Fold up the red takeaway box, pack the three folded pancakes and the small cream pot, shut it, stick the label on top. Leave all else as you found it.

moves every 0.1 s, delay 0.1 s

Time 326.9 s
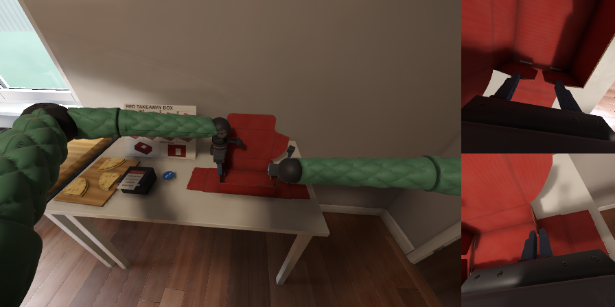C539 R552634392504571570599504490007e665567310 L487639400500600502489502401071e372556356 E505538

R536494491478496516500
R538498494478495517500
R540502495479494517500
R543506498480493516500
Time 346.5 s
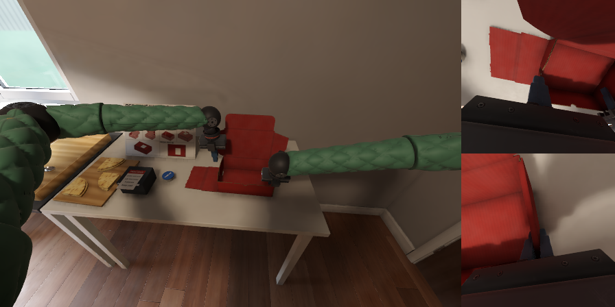C539 R546650386506591542599498489009e653555322 L477629402506600500599494489000e361553348 E505538

L448517500500500499500
L459528500
L469536499e489517489
L477539499500500500500e495517494
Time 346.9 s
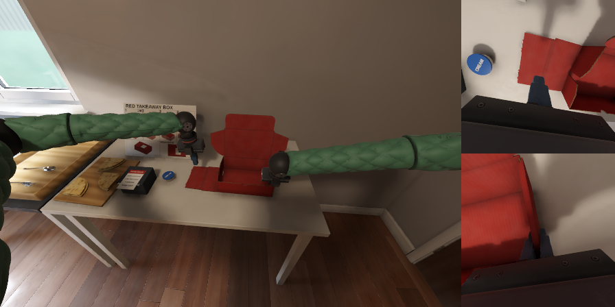C539 R546650387507591542599498489009e653555323 L455636403508600500599492489000e346557336 E505538

L482537498e498515497
L489524498
hold
L500499499
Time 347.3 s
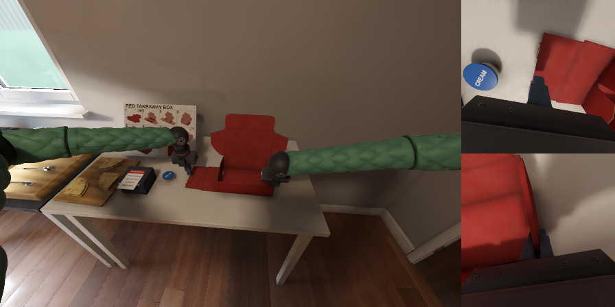C539 R546650387506591542599498489009e653555322 L447651402508600499599492489000e343562332 E505538

hold
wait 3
L502498499
hold
hold
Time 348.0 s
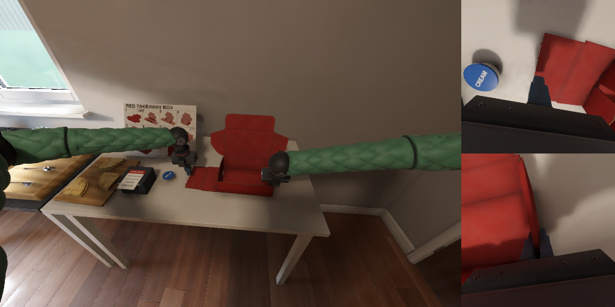C539 R546650387507591542599498489009e653555323 L447651402508600499599492489000e343562332 E505538

hold
L501499499500500500540
hold
hold
hold
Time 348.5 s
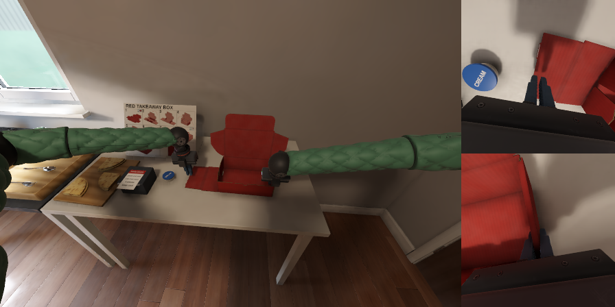C539 R546650387506591542599498489009e653555323 L447651402508600499599492489017e343562333 E505538

hold
hold
L501503501
L504512503500501500500
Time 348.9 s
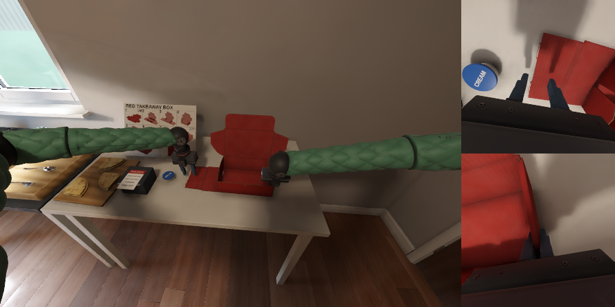C539 R546650387507591542599498489009e653555323 L447652402508600499599492489040e343562333 E505538

L505516503
L505513501
L505507500
L506502499
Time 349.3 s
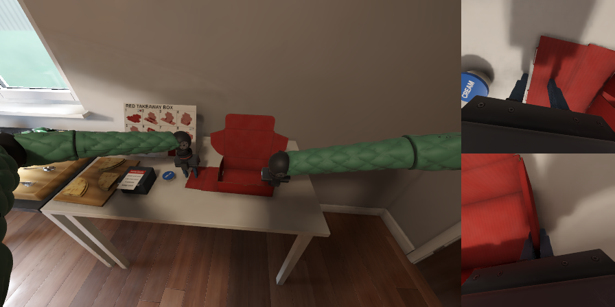C539 R546650387506591541599498489009e653555323 L449658404508600499599492489040e345565334 E505538

L507501498
L507501498
L506499498
L505496499
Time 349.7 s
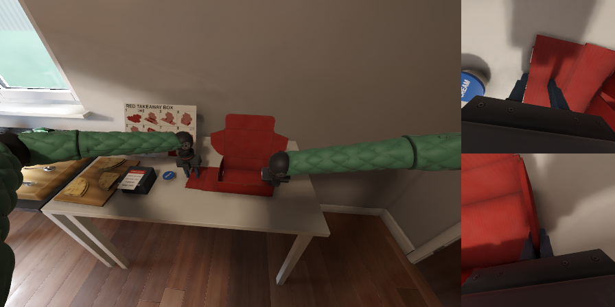C539 R546650387506591541599498489009e653555323 L451658404507600499599493489041e346566336 E505538

L504493499
L504491498
L504489498500501498500
L505487498500501496500
